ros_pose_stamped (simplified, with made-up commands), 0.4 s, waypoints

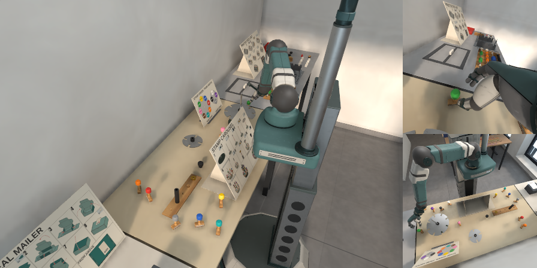R 259 -638 99, 45 -14 -88, -31 -95 0, 44, tips 15 17 124, 24 76 126, 6 76 125. Base. Camera 59 1140 1139, 24 -76 -61, -95 -31 1
pose: {position: {x: 0.2590, y: -0.6385, z: 0.0994}, orientation: {x: 0.958, y: -0.151, z: 0.242, w: 0.037}}
gripper: {position: 0.0437}
thumb: {thumb_x: 0.0150, thumb_y: 0.0174, thumb_z: 0.1245}
index: {index_x: 0.0236, index_y: 0.0761, index_z: 0.1256}
middle: {middle_x: 0.0064, middle_y: 0.0762, middle_z: 0.1254}
base: {forward: 0.0000, left: 0.0000, turn_left: 0.000}

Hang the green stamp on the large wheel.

pose: {position: {x: 0.2785, y: -0.6440, z: 0.0761}, orientation: {x: 0.959, y: -0.141, z: 0.243, w: 0.035}}
gripper: {position: 0.0445}
thumb: {thumb_x: 0.0152, thumb_y: 0.0168, thumb_z: 0.1245}
index: {index_x: 0.0236, index_y: 0.0762, index_z: 0.1256}
middle: {middle_x: 0.0064, middle_y: 0.0771, middle_z: 0.1261}
